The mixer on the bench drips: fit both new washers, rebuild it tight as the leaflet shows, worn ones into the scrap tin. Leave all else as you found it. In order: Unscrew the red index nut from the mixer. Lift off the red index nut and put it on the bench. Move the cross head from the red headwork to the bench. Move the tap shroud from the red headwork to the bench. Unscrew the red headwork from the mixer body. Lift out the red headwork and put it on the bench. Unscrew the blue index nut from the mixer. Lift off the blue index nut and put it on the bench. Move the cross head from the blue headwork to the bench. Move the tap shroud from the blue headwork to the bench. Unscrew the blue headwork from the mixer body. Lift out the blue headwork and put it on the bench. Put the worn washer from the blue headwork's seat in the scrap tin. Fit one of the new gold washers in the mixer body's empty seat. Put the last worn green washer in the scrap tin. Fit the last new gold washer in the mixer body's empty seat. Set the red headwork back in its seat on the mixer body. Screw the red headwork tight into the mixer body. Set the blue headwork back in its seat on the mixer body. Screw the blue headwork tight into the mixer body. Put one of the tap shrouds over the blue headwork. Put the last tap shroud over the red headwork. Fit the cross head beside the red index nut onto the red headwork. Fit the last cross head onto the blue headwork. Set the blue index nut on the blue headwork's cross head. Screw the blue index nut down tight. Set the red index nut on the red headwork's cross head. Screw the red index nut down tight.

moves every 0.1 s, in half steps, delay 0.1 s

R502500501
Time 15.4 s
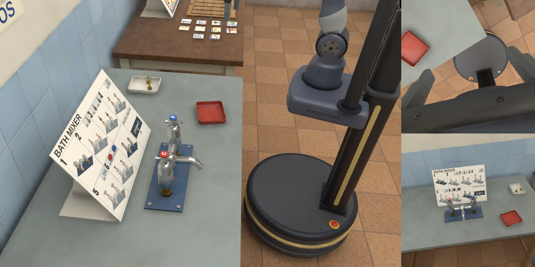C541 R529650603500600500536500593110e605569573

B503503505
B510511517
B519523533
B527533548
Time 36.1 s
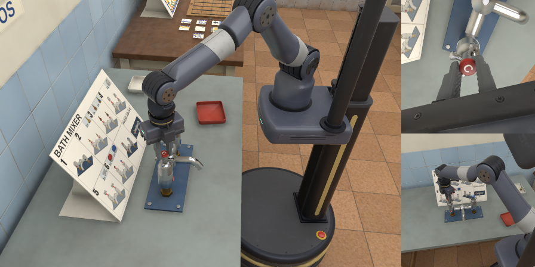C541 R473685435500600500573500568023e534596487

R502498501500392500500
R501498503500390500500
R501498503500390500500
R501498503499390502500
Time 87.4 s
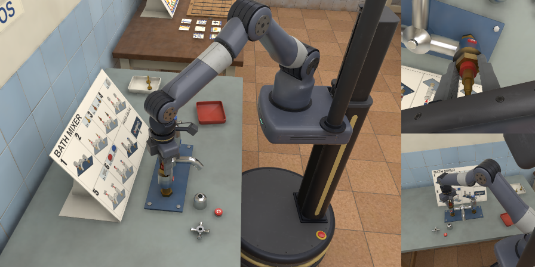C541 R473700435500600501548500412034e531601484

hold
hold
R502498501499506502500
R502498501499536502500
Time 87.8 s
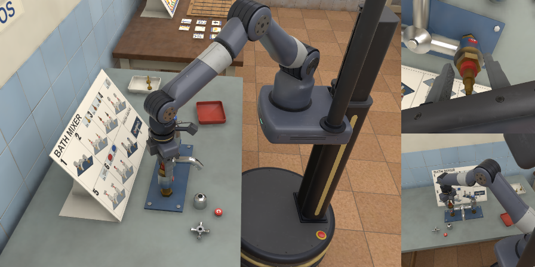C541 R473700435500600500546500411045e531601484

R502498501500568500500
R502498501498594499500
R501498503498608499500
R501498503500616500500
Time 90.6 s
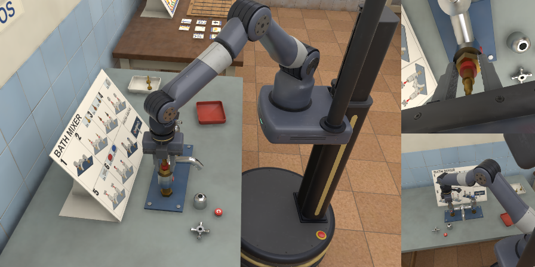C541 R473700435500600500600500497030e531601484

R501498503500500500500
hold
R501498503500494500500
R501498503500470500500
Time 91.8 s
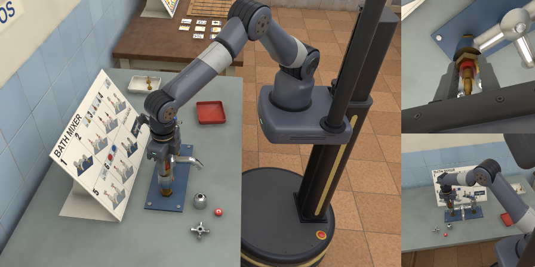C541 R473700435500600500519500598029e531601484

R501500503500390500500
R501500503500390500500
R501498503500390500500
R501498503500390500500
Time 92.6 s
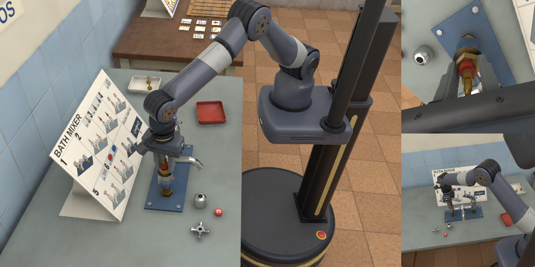C541 R473699435501600500402501522029e531601484

R501488503499390502500
R501488503499390502500
R501488503499394502500
R501488503499408502500
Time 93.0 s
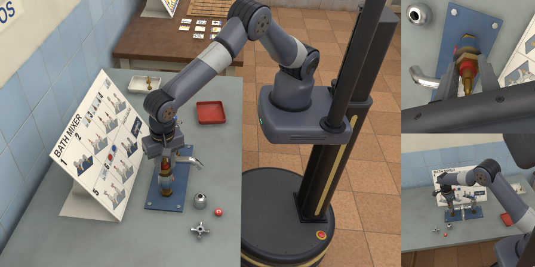C541 R473699435500600500417500444029e531601484

R502496501502426501500
R502498501502456501500
R502498501500484500500
hold
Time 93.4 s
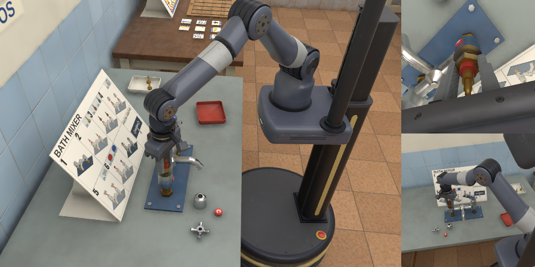C541 R473698435500600501450501413029e531601484

hold
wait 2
R504496500
hold
hold
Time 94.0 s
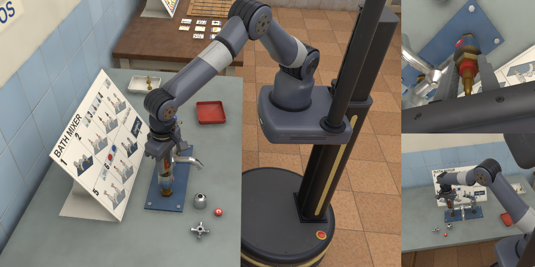C541 R474698435500600500450500414029e531601484

hold
R501476503
R502458501500506500500
R504454488500532500500
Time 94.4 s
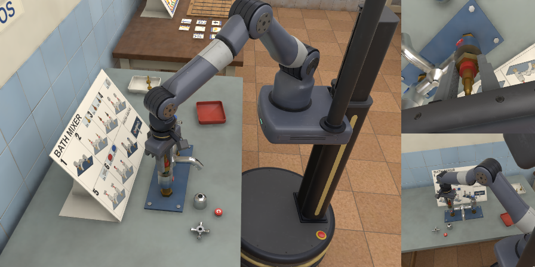C541 R473694435500600500448500415029e532599485

R509464473500560500500
R513486453500586500500
R516508439500604500500
R516526434498610499500
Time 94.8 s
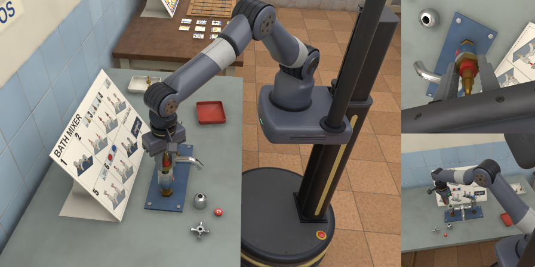C541 R475690427500600501414501449029e533600483

R516534439497610501500
R516542443499612502500
R516548448500612500500
R513554453498610499500
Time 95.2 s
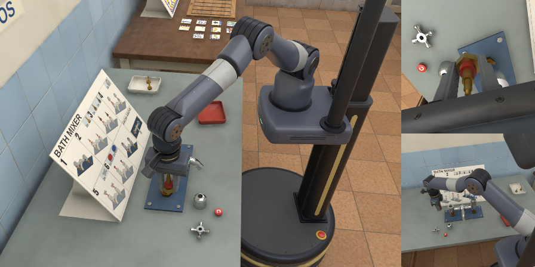C541 R478699414500600501404500529029e533610474

R511560458497612501500
R509562466497610501500
R508564472498610499500
R507562483500602500500
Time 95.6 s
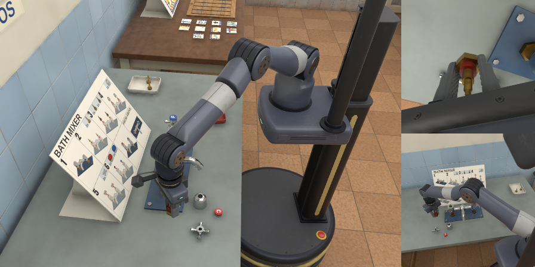C541 R480714404501600500466500594029e531625465

R504556493499586502500
R501544498499554502500
R502532501500524500500
R502524501
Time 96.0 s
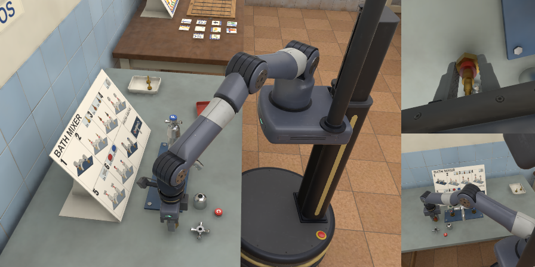C541 R480725403500600500509500600029e530632463

R502516501
hold
hold
R501502503500500500516
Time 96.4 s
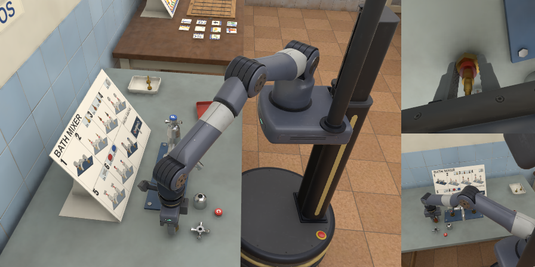C541 R480727403500600500509500600029e530633463

hold
hold
hold
R504492502
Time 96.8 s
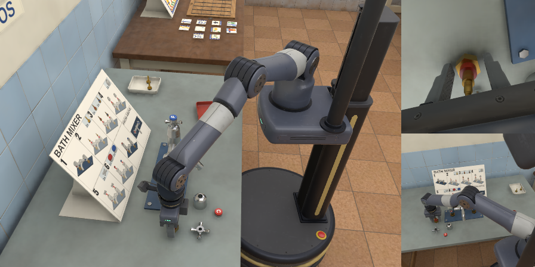C541 R480727403500600500509500600045e530634463

R504474502
R502450501
R501428503
R502416505500504500495
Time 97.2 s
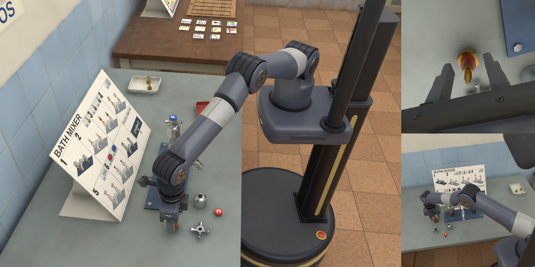C541 R481721403500600500509500600045e530630463

R501408516500524500500
R501408532500548500500
R498418560500568500500
R498428582500580500500
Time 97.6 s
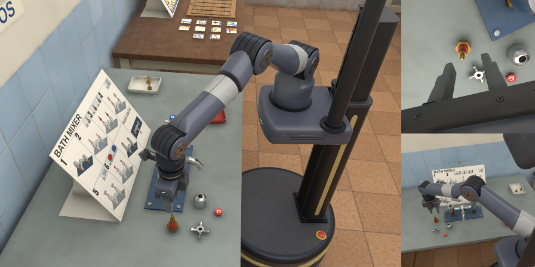C541 R480702407500600500533500594040e533618468

R495436597498586499500
R495442604500588500500
R495452604500586500500
R496456606500586500500
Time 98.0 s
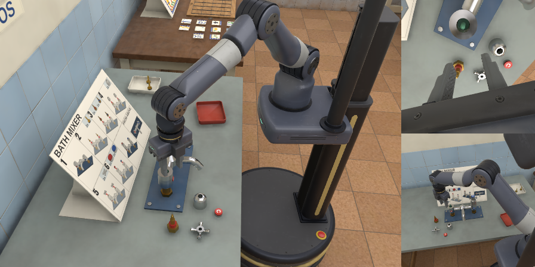C541 R479687431500600500587501549040e537596485

R496460611501586498500
R496464611501584498500
R494468610500586500500
R493472612502586501500
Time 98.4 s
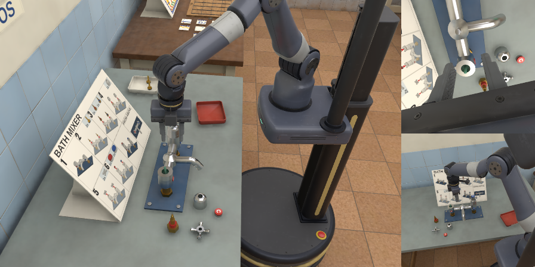C541 R478680454500600499599500486040e541584499

R495478608503582499500
R496486597500574500500
R497500575500556500500
R499508549500538500500
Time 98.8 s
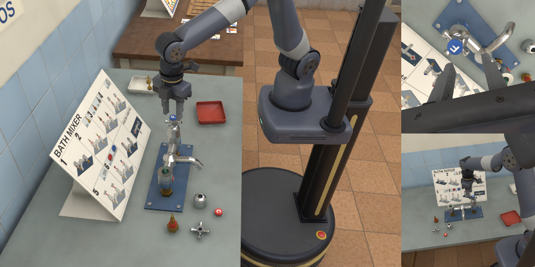C541 R478677475500600500578500437040e544579509

R500508522502520501500
hold
hold
hold
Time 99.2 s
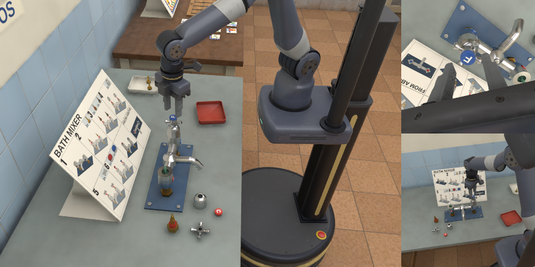C541 R477678477500600500572501430040e544579510

hold
hold
hold
R499500502
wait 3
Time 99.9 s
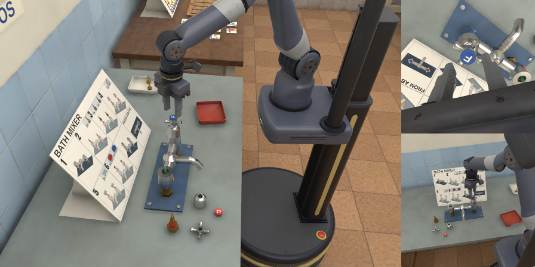C541 R477679477500600500572501431040e544579510

R503514504
R504530505
R504534502
R502526501
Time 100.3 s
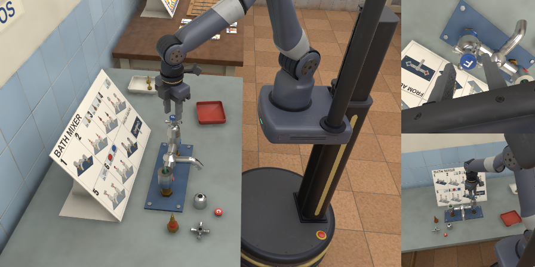C541 R477684478500600501572501431040e542580509

R502514501
hold
R501500503
R501498503498500499460
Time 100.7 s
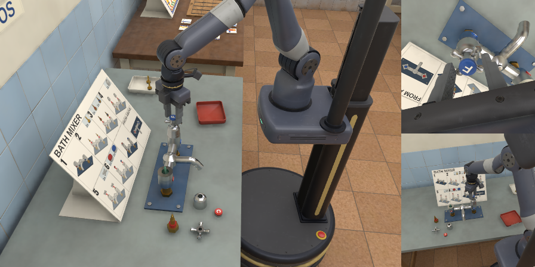C541 R478686477500600500572501431040e542581509

hold
R502498501500500500500
hold
hold
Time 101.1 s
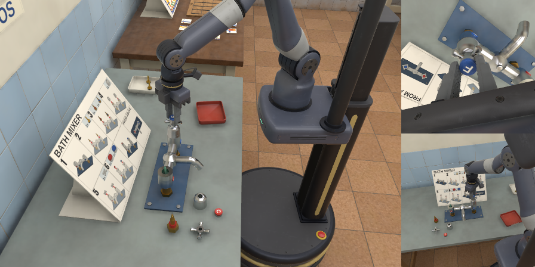C541 R477686478500600500572500431024e541581509

hold
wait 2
R502500501500472500500
R502500501500440500500
R502500501500416500500
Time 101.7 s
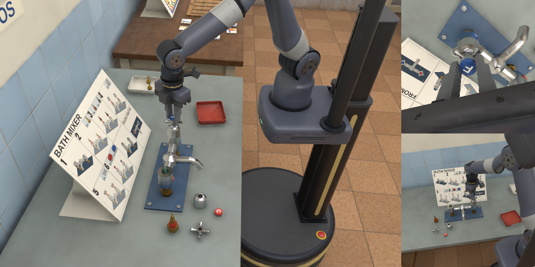C541 R477686478500600500585500448024e541581509

R502500501500404500500
R502500501500396500500
R502498501500394500500
R502500501500392500500
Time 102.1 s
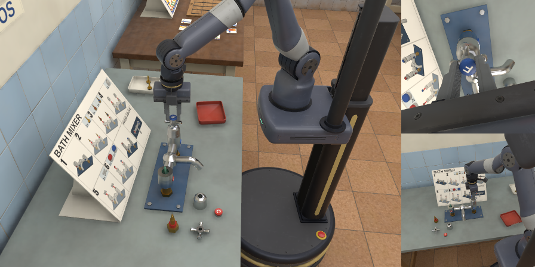C541 R477686478500600500598500520024e541581509

R502500501499392502500
R502500501499392502500
R502498501499394502500
R502498501500392500500
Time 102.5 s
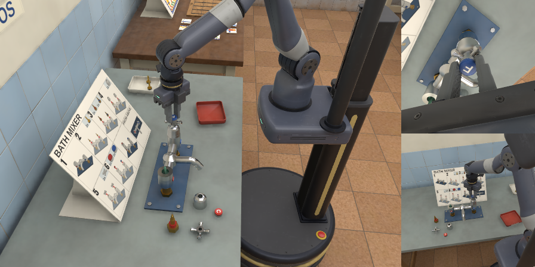C541 R477686478500600500561500579024e541581509

R502498501500394500500
R504498502499392502500
R504498502500392500500
R504498502500392500500
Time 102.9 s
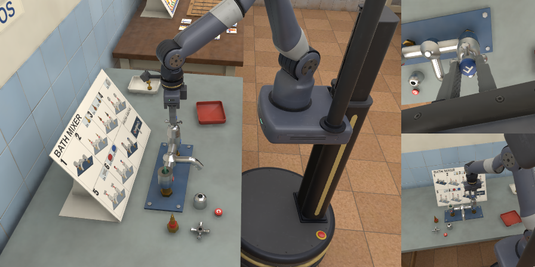C541 R477686477500600500477500597024e541581509

R504498502500392500500
R504500502500392500500
R504500502500394500500
R503500504502394501500
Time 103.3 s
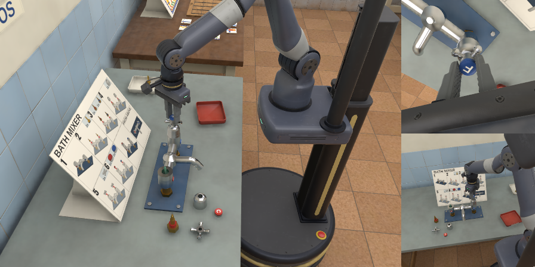C541 R477685477500600500414500550024e541581509

R503498504502398501500
R503498504502410501500
R503498504502428501500
R501498503500458500500
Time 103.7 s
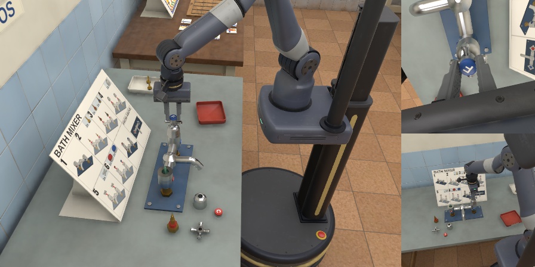C541 R477685477500600500401500487024e541581509

R501498503500486500500
hold
hold
R501500503500500500512
hold
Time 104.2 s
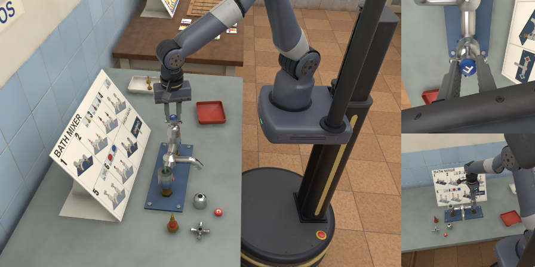C541 R477685477500600500402500480024e541581509

hold
hold
R504498502500520500500
R504498502500552500500
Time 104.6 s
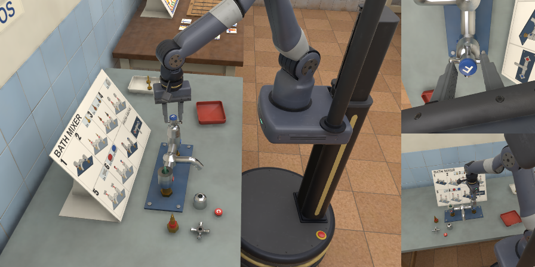C541 R477686477501600500402500482036e541581509

R502498501500584500500
R501498503500604500500
R501498503500614500500
R501498503499616502500
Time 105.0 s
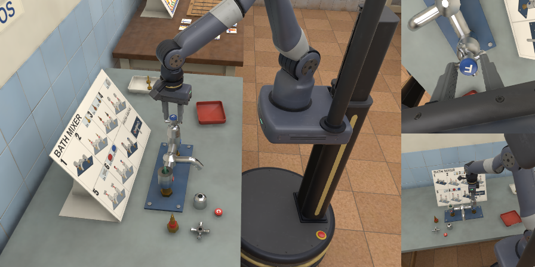C541 R477686478501600500411500545036e541581509

R502498501499618502500
R502498501500618500500
R501500503498618499500
R501500503498616499500
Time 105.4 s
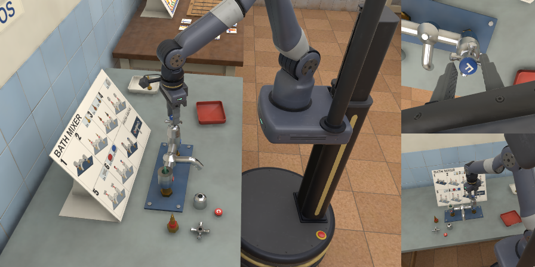C541 R477685477500600500477500597036e541581509

R502498501500616500500
R502498501500618500500
R502498501500616500500
R501498503499618502500
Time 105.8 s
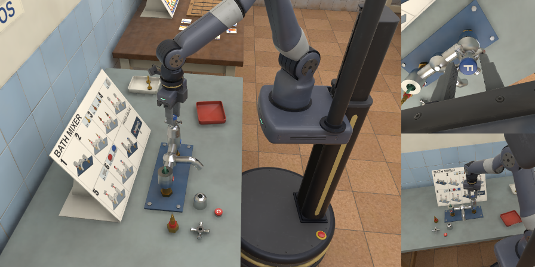C541 R477686477500600500551500586036e541581509

R501498503499618502500
R501498503498616499500
R502498501498614499500
R502500501500608500500
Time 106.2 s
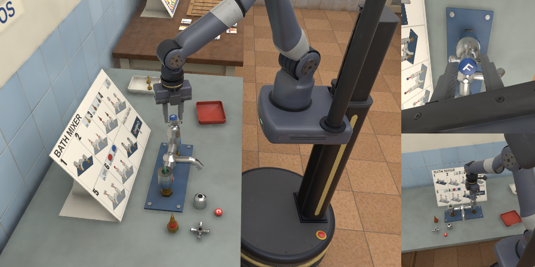C541 R477685477500600500599500516036e541581509

R502500501500592500500
R501498503500568500500
R501498503500542500464
hold
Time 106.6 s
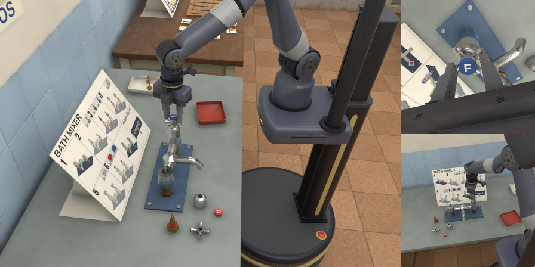C541 R477685477500600500585500448036e541581509

hold
hold
hold
hold
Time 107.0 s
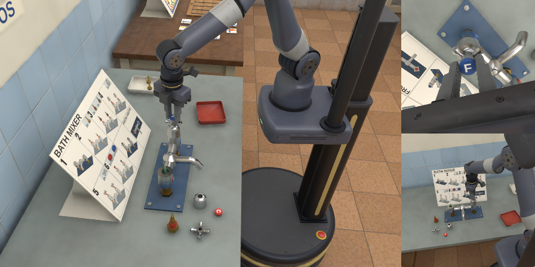C541 R477685477500600500583500445024e541581509

R502498501499484502500
R502498501499458502500
R502498501500430500500
R502498501500408500500
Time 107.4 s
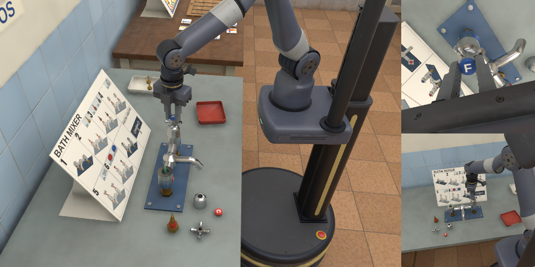C541 R477685477500600500596500471024e541581509

R501498503500396500500
R501498503500390500500
R501498503502390501500
R502498501501392503500
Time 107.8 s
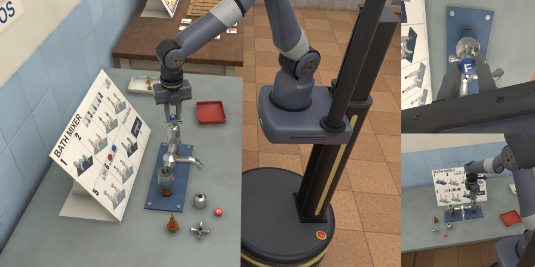C541 R477685477500600500587500549024e541581509

R502498501499392502500
R502498501500392500500
R502498501500390500500
R502498501500390500500
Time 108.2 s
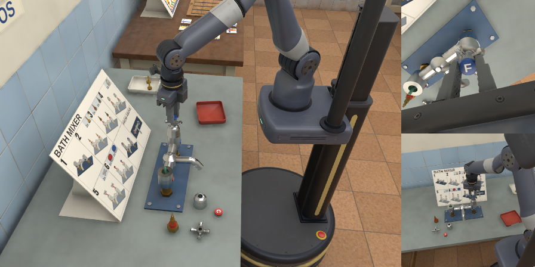C541 R477685477500600500525500597024e541581509

R502498501500392500500
R502498501500392500500
R502498501500392500500
R502498501500390500500
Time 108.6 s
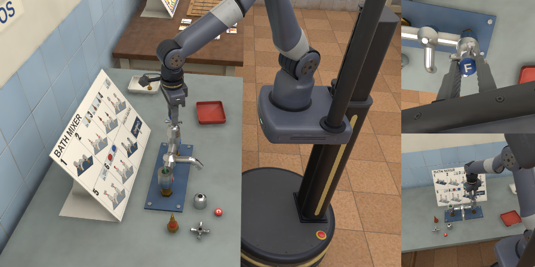C541 R477685477500600500446500584024e541581509

R502498501500392500500
R502498501500390500500
R502498501500392500500
R502498501502390501500
